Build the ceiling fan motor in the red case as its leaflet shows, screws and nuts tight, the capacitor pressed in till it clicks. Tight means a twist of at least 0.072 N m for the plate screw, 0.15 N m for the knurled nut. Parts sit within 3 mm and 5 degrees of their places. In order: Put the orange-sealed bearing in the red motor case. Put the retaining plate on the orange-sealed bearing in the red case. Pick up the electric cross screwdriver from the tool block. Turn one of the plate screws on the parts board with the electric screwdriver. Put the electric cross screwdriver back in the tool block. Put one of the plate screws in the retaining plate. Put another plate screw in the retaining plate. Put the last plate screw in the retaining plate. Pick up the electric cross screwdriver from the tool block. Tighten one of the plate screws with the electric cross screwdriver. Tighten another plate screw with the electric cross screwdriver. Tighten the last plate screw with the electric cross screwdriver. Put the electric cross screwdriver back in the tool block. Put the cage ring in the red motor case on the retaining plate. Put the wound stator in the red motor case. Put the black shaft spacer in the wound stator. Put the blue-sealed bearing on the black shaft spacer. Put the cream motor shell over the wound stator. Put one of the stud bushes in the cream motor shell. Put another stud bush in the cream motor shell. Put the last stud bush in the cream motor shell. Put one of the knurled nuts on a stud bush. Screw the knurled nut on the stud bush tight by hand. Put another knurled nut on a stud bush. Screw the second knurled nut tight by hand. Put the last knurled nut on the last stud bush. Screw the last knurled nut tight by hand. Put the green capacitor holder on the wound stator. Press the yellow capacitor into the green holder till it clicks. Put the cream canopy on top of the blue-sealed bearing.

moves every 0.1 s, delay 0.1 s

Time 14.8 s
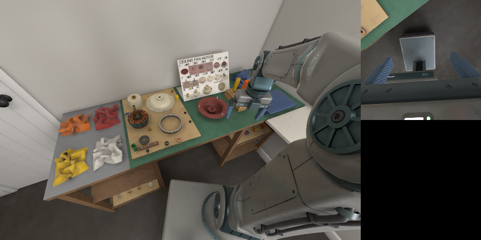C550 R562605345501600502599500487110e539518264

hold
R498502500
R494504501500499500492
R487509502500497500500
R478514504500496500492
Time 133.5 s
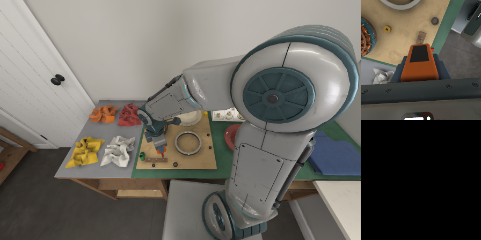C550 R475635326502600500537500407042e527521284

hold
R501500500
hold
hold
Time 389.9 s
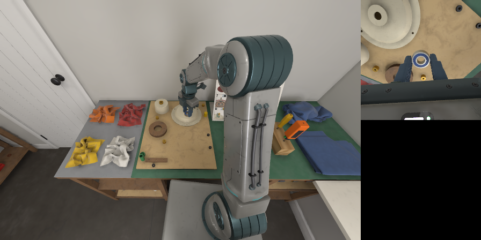C550 R510636378501600501558500419034e528530308

R546491484
R546492484
R546493485
R546493486
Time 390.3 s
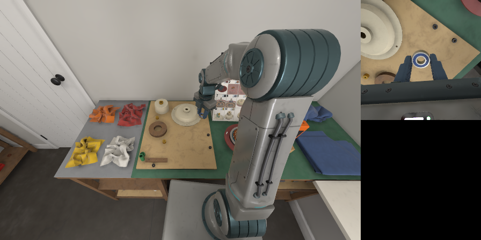C550 R529633372502600501558500419034e535525299

R546494487
R546495488
R547496489
R547496489
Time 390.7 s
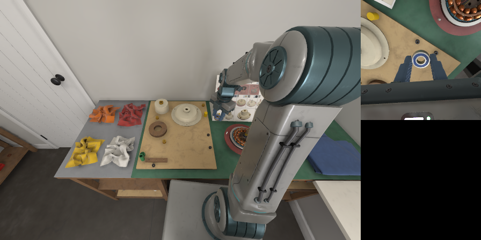C550 R549630366502600500558499419034e541523293

R547496488
R546495488
R546495488
R546495488
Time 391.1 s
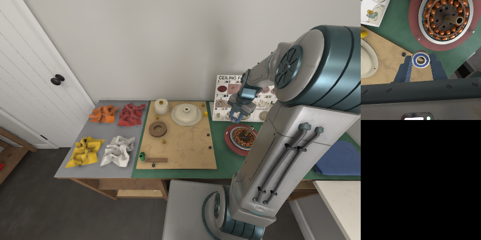C550 R569629361501600500558499419034e545522290

R546497488
R540503489
R532510491
R518513495
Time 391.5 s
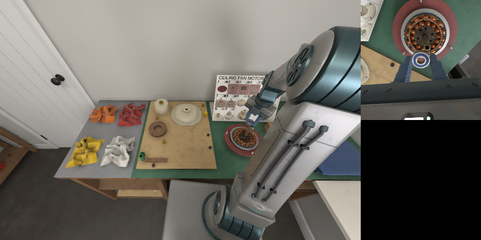C550 R587629356501600500558499419034e550523290

R507512499
R500507500
hold
R500500500
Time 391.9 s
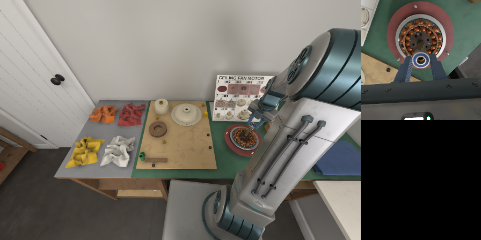C550 R590633355502600500558499419034e552524293

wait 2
R500500500
R500501500
R500502500
R500502500
R500502500
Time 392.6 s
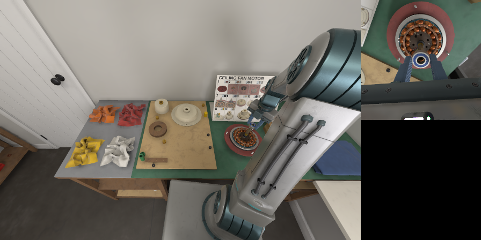C550 R590634355502600500558499419034e552524293

R500502500
R500502500
hold
R500501500
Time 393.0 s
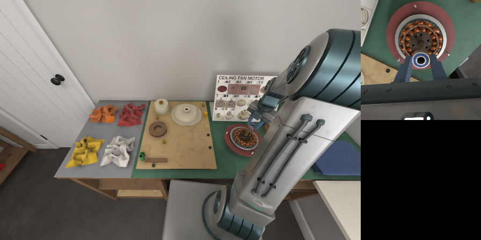C550 R590635355502600500558499419034e553524294

R500501501
R500502501
R499502500
R499503500
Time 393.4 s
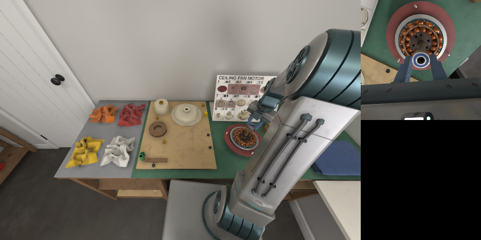C550 R590635356502600500558499419034e553525294

R500503501
R500505501
R500506500
R500506499
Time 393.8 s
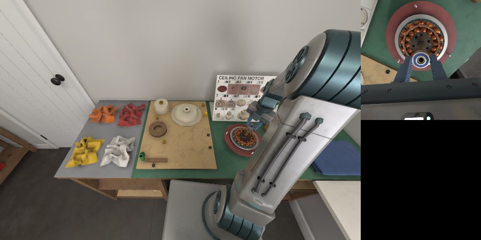C550 R590637356502600500558499419034e553525295

R500506499
R501506500
R501506500
R501506500
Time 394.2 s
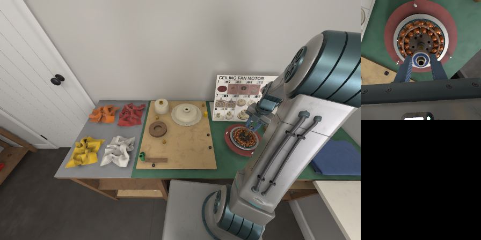C550 R590639356502600500558499419034e554526296

R501506500
R501506500
R500506500
R500506500
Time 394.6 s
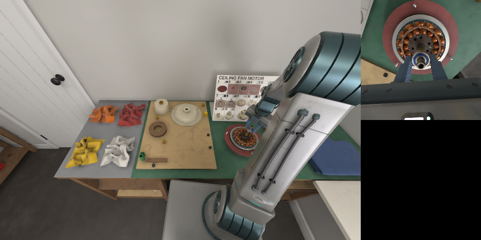C550 R590642356502600500558499419034e555526298

R500505500
R500505500
R500505500
R499506500
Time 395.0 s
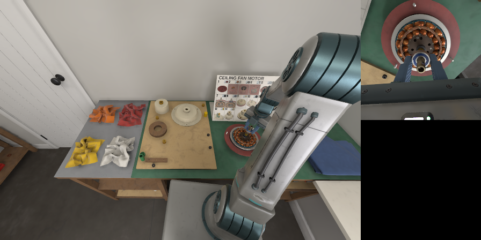C550 R590644356502600500558499419034e555527299

R499505500
R499505500
R500505500
R500506500
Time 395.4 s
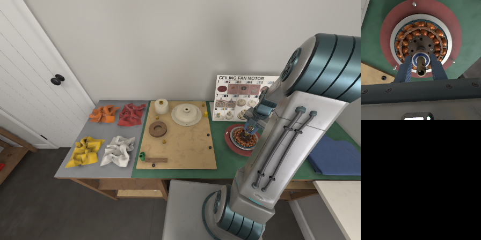C550 R590647356502600500558499419034e556528301

R500506500
R500505500
R500505500
R501505500
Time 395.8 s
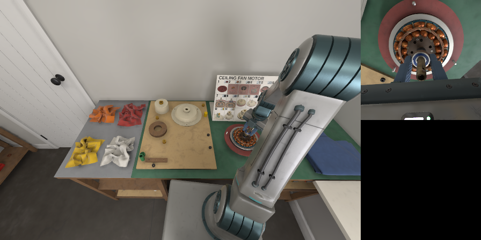C550 R590649356502600500558499419034e556529302

R501505500
R500505500
R500505500
R500505500
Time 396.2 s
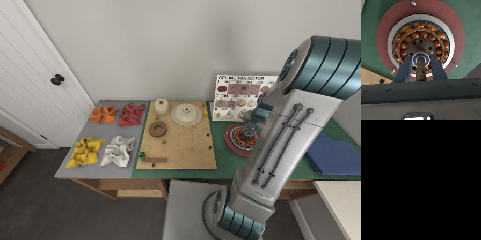C550 R590651356502600500558499419034e557529303

R500504500
R499504500
R500503500
R500502500
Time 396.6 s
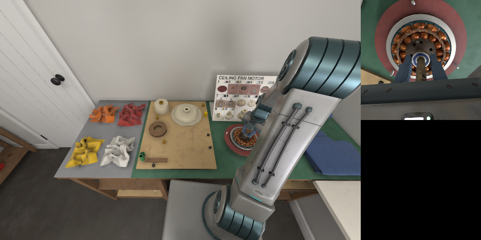C550 R590653356502600500558499419034e558530305

R500502500
R500502500
R500503500
hold
R500500500
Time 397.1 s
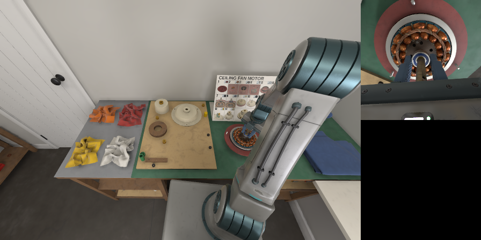C550 R590654356502600500558499419034e558530305

hold
hold
hold
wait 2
R500500500500500500514
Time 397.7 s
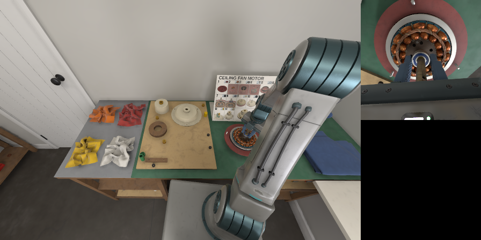C550 R590654356502600500558499419034e558530305

R500500500500500500513
hold
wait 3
R500495500
R499488500
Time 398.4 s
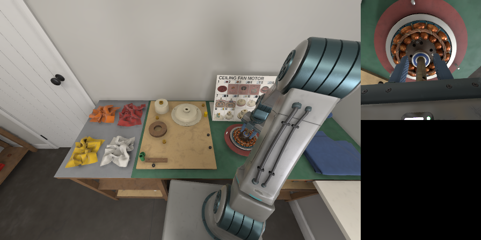C550 R590654356502600500558499419047e558530305

R499477500
R499468500
R500460500
R498457501500500500504
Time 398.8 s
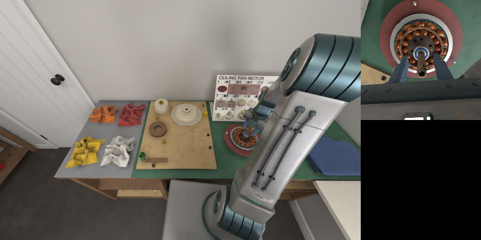C550 R590645356502600500558499419047e555527299

R487464507
R475477515
R467492522500501500500
R463502525500502500500
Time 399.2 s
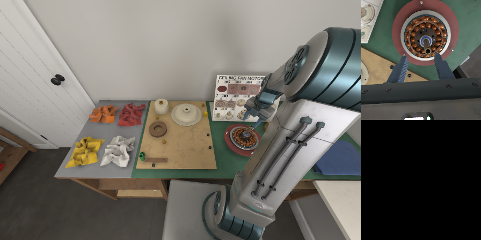C550 R584630359502600501558499419051e550523293

R459506526500503501500
R457507526500503501504
R457507526500503500500
R457506527500503500500
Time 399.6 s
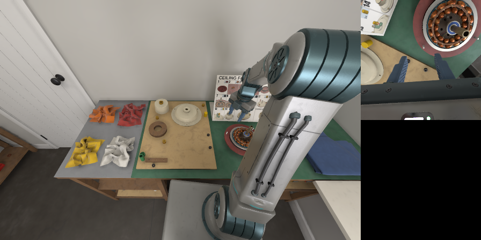C550 R568632369502600500555499417055e546525298

R458507526500503500500
R459508526500503500504
R461509527501503500500
R462510528501503500500
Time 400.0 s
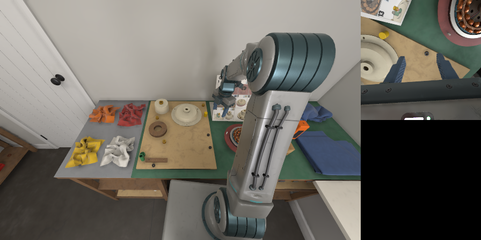C550 R550635381502600500551499414059e541529307

R463510529500503501500
R464510529500503501504
R463511529501503500500
R462511529501503500500
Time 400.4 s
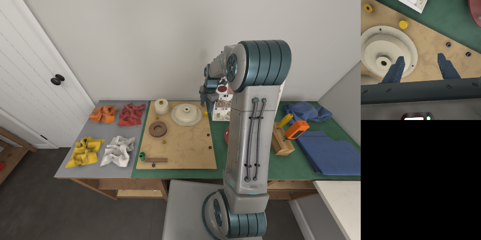C550 R534639393502600500547499412063e535535317

R462512528500503500500
R463512527
R466515526501501500500
R471518523501501500504
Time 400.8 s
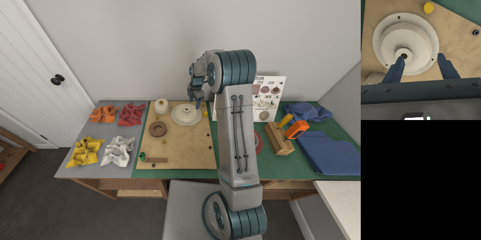C550 R518644405502600499544499410063e527545327

R483526515
R493530506
R500525501500500501497
R501516500
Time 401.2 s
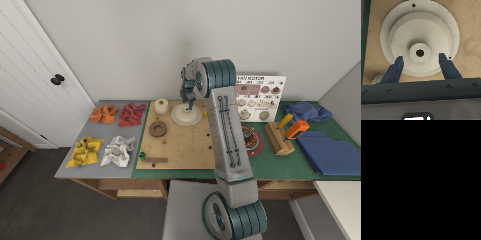C550 R510654411502600500543499410067e522554335

R501508500
hold
hold
hold
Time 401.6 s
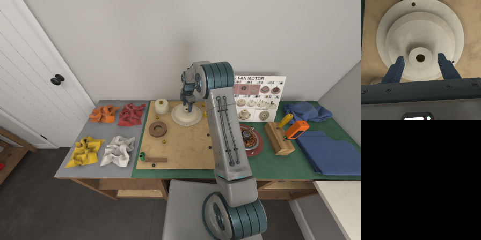C550 R510659412502600500543499410064e522556336

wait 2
R499501500500500500503
R499503500500500500495
R498506500
R498508500500500500494
R499509501
